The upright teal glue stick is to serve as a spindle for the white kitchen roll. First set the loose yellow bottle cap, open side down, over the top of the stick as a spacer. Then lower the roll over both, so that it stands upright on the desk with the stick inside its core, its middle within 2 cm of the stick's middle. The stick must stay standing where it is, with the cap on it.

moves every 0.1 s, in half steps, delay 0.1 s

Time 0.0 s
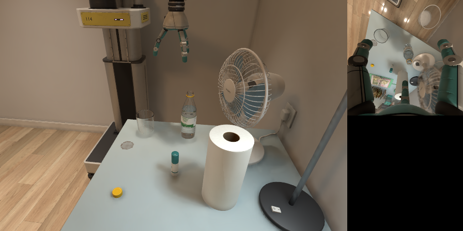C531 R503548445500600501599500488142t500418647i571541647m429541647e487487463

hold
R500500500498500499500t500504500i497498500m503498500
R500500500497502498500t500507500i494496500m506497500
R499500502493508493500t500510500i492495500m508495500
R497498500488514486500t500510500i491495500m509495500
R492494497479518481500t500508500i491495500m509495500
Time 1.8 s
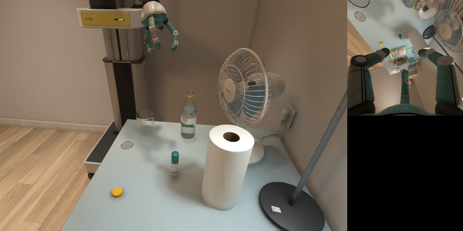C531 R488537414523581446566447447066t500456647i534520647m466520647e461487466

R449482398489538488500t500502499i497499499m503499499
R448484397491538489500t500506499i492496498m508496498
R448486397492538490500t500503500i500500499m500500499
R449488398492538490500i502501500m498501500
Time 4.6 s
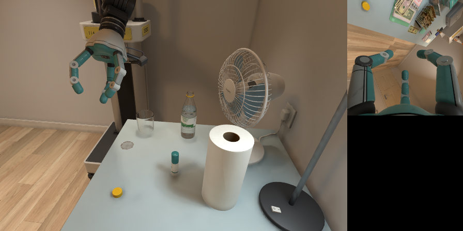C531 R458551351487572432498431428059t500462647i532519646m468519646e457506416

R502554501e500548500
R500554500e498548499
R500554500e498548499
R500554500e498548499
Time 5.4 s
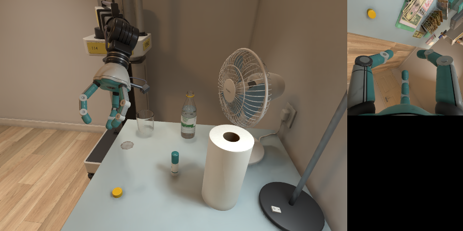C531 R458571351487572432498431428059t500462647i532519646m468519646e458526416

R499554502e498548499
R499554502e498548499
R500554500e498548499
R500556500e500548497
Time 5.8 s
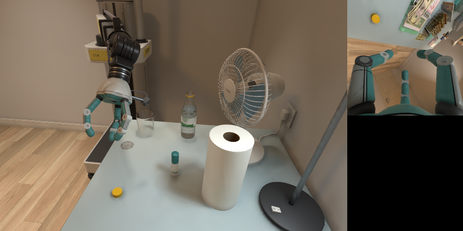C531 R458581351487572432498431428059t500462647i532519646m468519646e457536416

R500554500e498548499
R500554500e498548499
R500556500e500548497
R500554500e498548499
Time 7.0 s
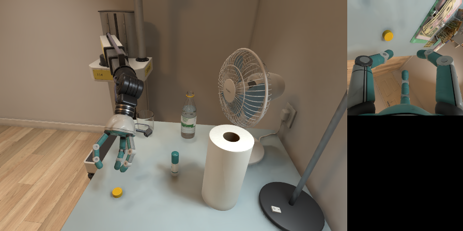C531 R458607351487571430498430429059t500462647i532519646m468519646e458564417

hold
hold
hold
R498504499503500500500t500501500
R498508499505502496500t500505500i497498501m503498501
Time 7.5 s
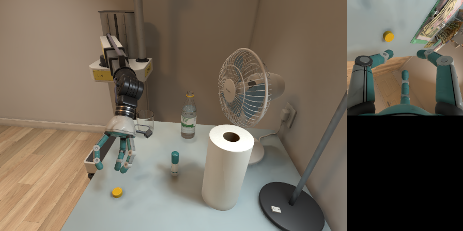C531 R458608351487571431498430429059t500463647i532519646m468519646e458564416

R499520494513506492500t500503500i497498500m503498500
R499532492521508488500t500511497i487492496m513492496
R496540488528510488500t500501500i499499500m501499500
R498540489531512487500i501501501m499501501
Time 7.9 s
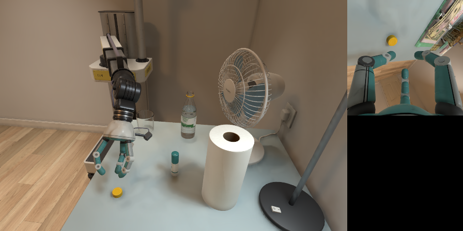C531 R458613350489580441490440420041t500471645i525514645m475514645e456564409

R500538490534512487500
R497536490535510488500
R497532490535510488500
R499528492537508489500
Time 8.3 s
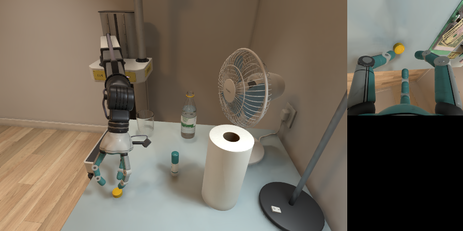C531 R458621349493592462479461410049t500467647i528516647m472516647e455564395

R499524492536508491500
R497520490536506491500
R499514494535504493500
R498510496531502495500
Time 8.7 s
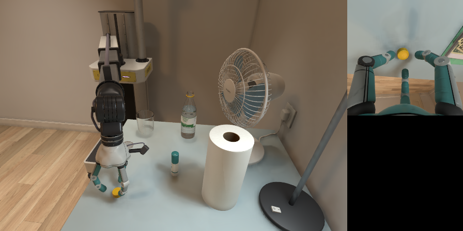C531 R458625348498599486474486405049t500467647i528517647m472516647e453564380

R500504497524502497500
R500502497517502497500
R500500497511500498500
R498500499506500499500
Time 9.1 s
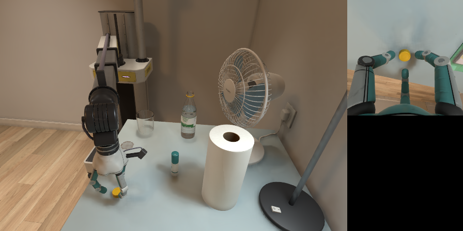C531 R457625348500600499473499404049t500467647i528517647m472516647e452564372

hold
hold
hold
R500502500
hold
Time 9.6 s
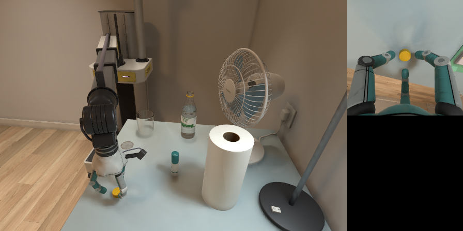C531 R457625348500600500473500404049t500467647i528517647m472516647e452564371

R500504500
R500506500
R500508500
R500508500
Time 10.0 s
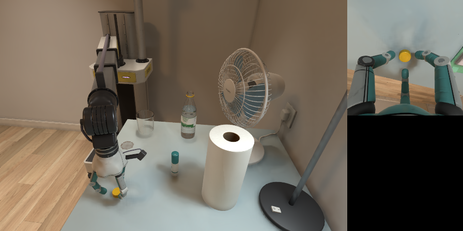C531 R457627348500600500473500404049t500467647i528517647m472516647e452565371

R500508500
R500508500
R500510500
R500510500
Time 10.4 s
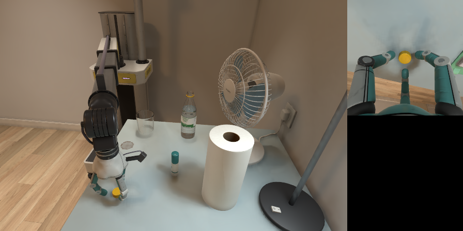C531 R457628348500600500473500404049t500467647i528517647m472516647e452567371

R500510500
R500510500
R500510500
R500510500
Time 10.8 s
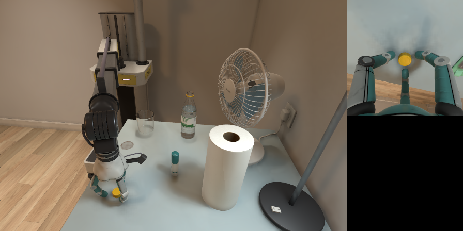C531 R458630348500600500473500404049t500468646i528517646m472517646e452569371

R500500500e500498500
hold
Ri500498501
Rt500499501i501499501
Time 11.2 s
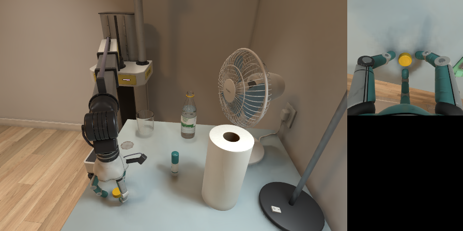C531 R457630348500600500473500404049t500468646i528517646m472517646e452569371

hold
Rt500502500i498498500m502498500
Rt500505500i496497500m504497500
hold
R500500497t500505500i496497500m504498500
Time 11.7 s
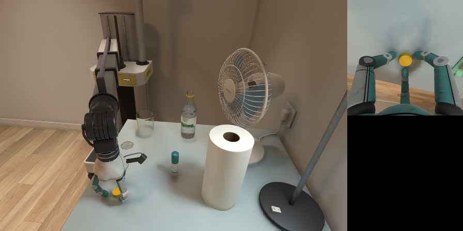C531 R458630348500600500473500404042t500471647i526515646m475514647e452569371

Rt500505500i496498500m504498500
Rt500505500i496498500m504498500
Rt500505500i496498500m504498500
Rt500505500i496498500m504498500
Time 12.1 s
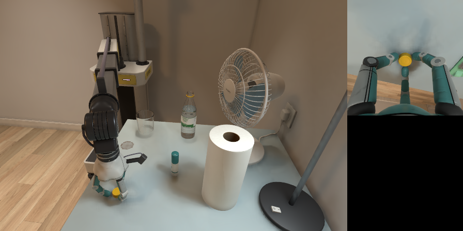C531 R458630348500600500473500404032t500476646i521512646m479512647e452569371

Rt500505500i496498500m504498500
Rt500499500i501500500m504498500
Rt500501499i498499499m501499499
Rt500505498i494496497m505497497
Rt500507498i492496497m506497497
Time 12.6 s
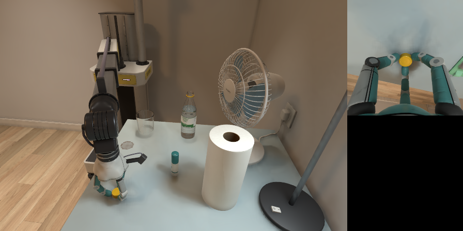C531 R458630348500600500473500404029t500478646i521512646m482511646e452569371

hold
hold
Ri493495497
R500494500e500494500
R500480500e500480500
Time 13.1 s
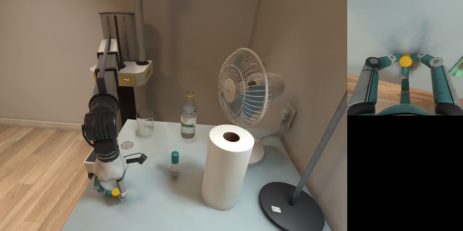C531 R458630348500600500473500404027t500479646i520512646m482511646e452568371

R500462500e500464500
R500448500e500454500
R500438500e500452500
R500436500e500452500
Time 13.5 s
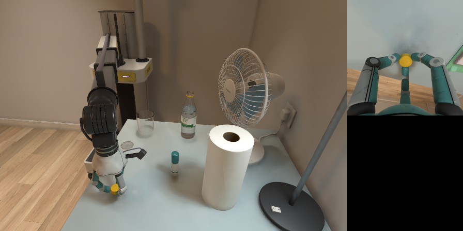C531 R458623348500600500473500404027t500479646i520512646m482511646e452560371

R500438500e500452500
R500438500e500452500
R500440500e500452500
R500442500e500452500
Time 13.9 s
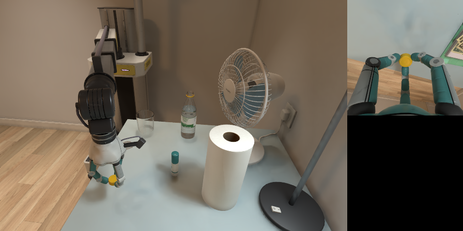C531 R458613348500600500473500404027t500479646i520512646m482511646e452550371

R500450500e500452500
R500466500e500466500
hold
hold
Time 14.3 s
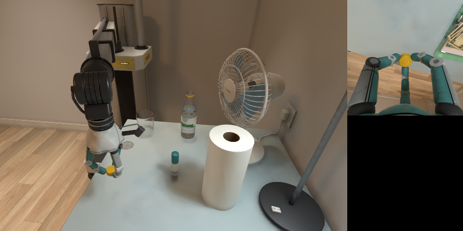C531 R458604348500600500473500404027t500479646i520512646m482511646e452543371

hold
hold
R499500502497502500500
R499498502496506499500
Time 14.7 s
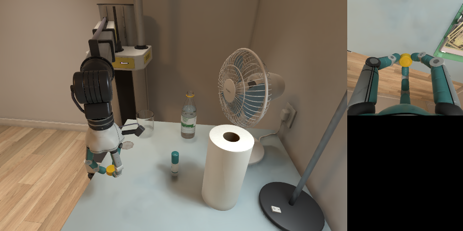C531 R458605348500600499472499404027t500479646i520512646m482511646e452543372

R500498503490512500500
R503498502482520502500
R508496506476526500500
R513492509474530499500
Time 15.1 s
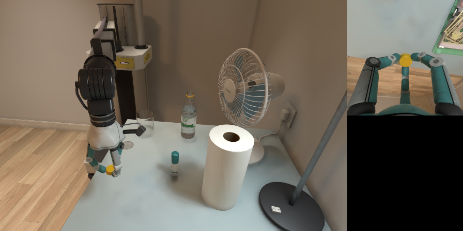C531 R458604348499599489461489409027t500479646i520512646m482511646e453543379

R518490513475532494500i494495498m505496498
R525490517476532493500
R534490521478532489500
R545490527480532486500
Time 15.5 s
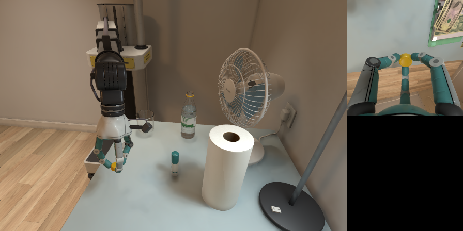C531 R463602351498596473441477423027t500479646i520512647m482510646e457543391

R556488532484532481500
R567490540489532478500
R579494544493532475500
R587498546498532474500
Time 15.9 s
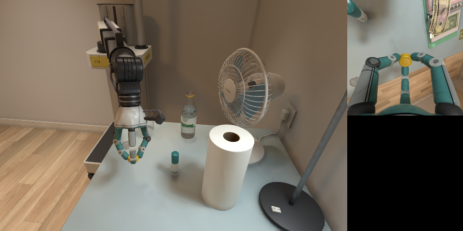C531 R476600358504593464422481441027t500479646i520511647m482510646e465543402

R585500545504534476500
R579502541511534478500
R569506534516534484500
R558510529519532487500
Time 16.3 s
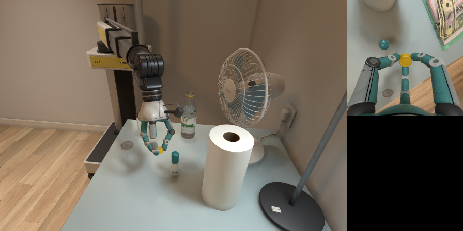C531 R492601366510594468408496461027t500479646i520511647m482510646e476543408

R548512522521532491500
R535512517523532494500
R526510511526532498500
R520510507528530502500
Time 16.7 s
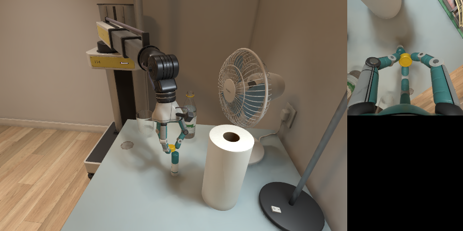C531 R500603370508598481402504482027t500479646i520511647m482510646e484543404

R513506502525528506500
R506504499523524506500
R501502498518518505500
R500502497514514505500
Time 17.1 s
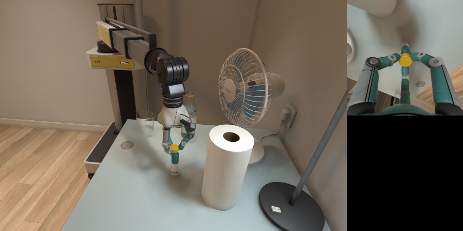C531 R502604371502600496400502500027t500479646i520511647m482510646e489543395

R501502498509508504500
hold
hold
hold
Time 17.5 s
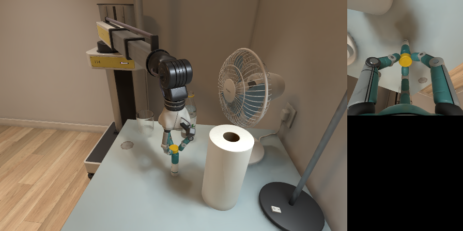C531 R502605371500600500400500504027t500479646i520511647m482510646e491543392

hold
R501500498i493495497m504496499
R503500495
R504500491
R504500491
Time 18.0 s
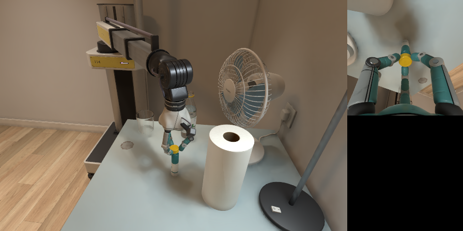C531 R503605370500600500400500503027t500479646i520511647m482510647e491543392

R503500492
hold
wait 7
R500502500
R500506500
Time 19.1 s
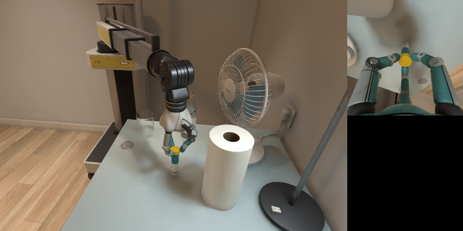C531 R503605369500600500400500503027t500479646i520511647m482510647e492543391

R500508500
R500508500
R500508500m505497498
R500510500
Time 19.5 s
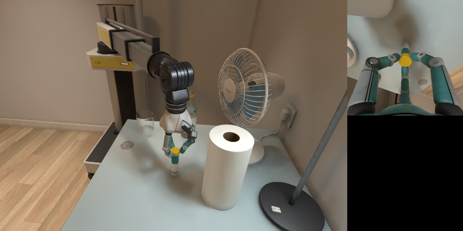C531 R503606369500600500400500503027t500479646i520511647m482510647e492545391

R500510500
R500510500
R500508500
R500506500
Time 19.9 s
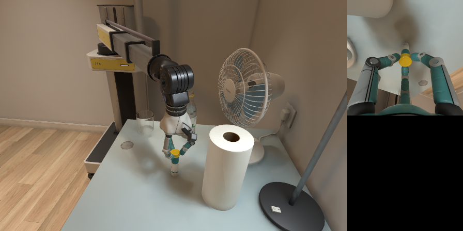C531 R503608369500600500400500503027t500479646i520511647m482510647e492547391

R500500500
hold
hold
hold
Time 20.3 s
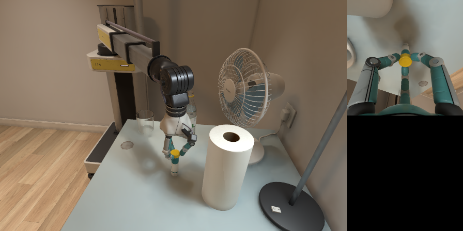C531 R503609369500600500400500503027t500479647i519511646m482510647e492547391

hold
Rt500505498i495495498m505498498
Rt500502499i498498499m502499499
Rt500499500i500501500m499500500
hold
Rt500499500i501500500m499500500
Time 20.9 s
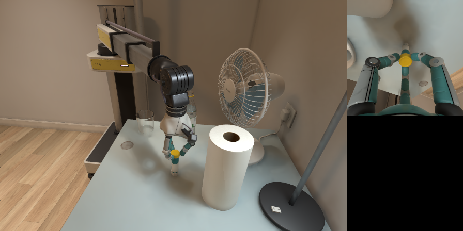C531 R503609369500600500400500503029t500478647i520512647m481511647e492547391

Rt500499500i501500500m499501500
Rt500498500i502501500m498501500
Rt500495500i505503500m494503500
Rt500494500i505503500m494504500
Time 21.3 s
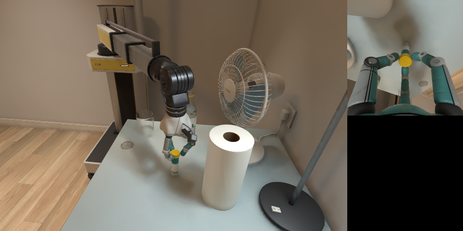C531 R503609369500600500400500503035t500475647i523513647m478512647e492547391

Ri503502500
hold
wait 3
R500496500
R500486500e500486500
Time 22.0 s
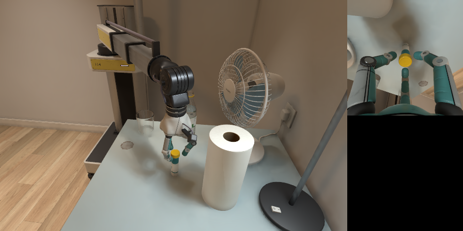C531 R503608369500600500400500503043t500470647i526515647m474515647e492547391

R500470500e500470500
R500456500e500458500
R500454500e500454500
R500464500e500464500
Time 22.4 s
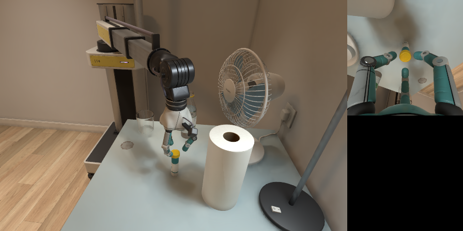C531 R503601369500600500400500503043t500470647i526515647m474515647e492540391

R500482500e500482500
hold
hold
R499500502498500499500t500498500i501500500m499500500
R499500502495500497500t500495500i504502500m496502500
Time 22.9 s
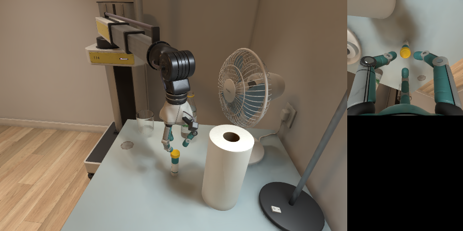C531 R503599369500600500400500503044t500470647i526515647m474515647e492537391

R499498502486500492500t500492500i507504500m493504500
R499496502476498488500t500490500i509505500m491505500
R499490504470496484500t500489500i510506500m490506500
R502484504465496483500t500489500i510506500m490506500
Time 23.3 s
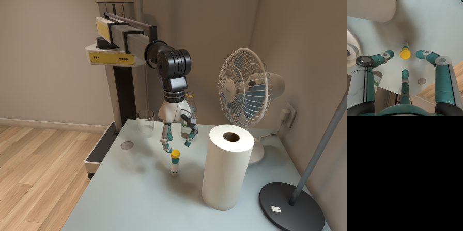C531 R503598369506599489400506502062t500460647i533519647m466519647e487537399

R506480502465496483500t500489500i510506500m490506500
R510474502467496481500t500489500i510506500m490506500
R519470504468494480500t500489500i510506500m490506500
R531464505466494479500t500490500i510506500m490506500
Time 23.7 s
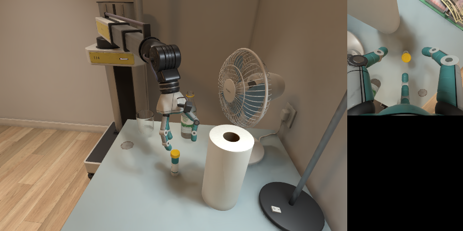C531 R505594369519592467402519497090t500446647i545527647m454527647e482537412

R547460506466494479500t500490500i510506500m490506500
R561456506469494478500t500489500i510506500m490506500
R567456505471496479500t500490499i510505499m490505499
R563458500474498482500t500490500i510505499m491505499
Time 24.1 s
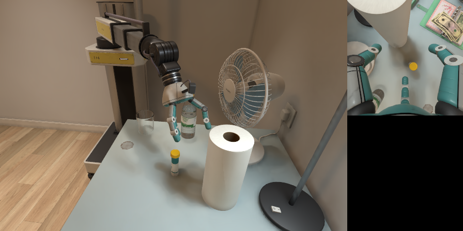C531 R516586369533579448406531487119t500432647i558534647m442534647e484537423

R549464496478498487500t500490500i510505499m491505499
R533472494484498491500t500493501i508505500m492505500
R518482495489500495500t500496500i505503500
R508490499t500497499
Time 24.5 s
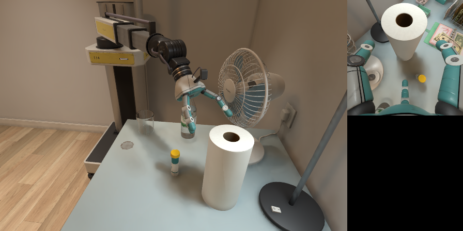C531 R525579368540568439409537482142t500421647i570540646m430540646e488537427

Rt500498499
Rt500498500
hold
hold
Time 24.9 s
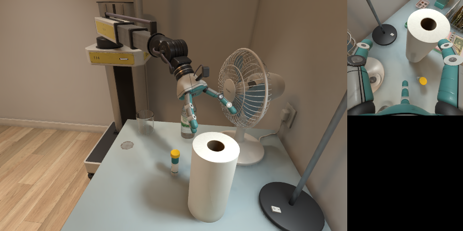C531 R526579368540567437409537481142t500418646i571541646m429541647e488537427

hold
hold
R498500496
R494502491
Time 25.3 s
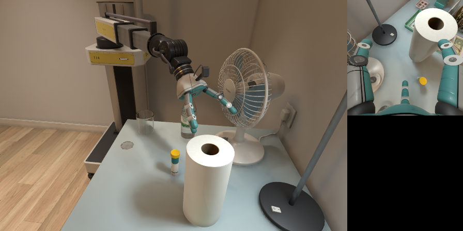C531 R525579368540567437409537481142t500418647i571541646m429541647e488537427

R484506477503504502500
R476510461505506503500
R474514447509506504500
R473518442511506505500
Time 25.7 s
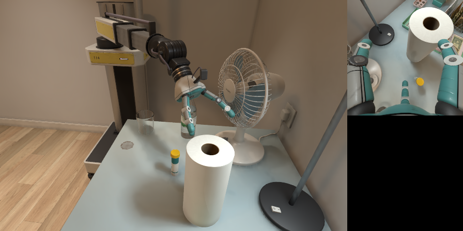C531 R522580363537569438408536485142t500418647i571541646m429541647e486537420

R479518439513506506500
R486520439511506508500
R495520441511504508500
R504520446513502506500
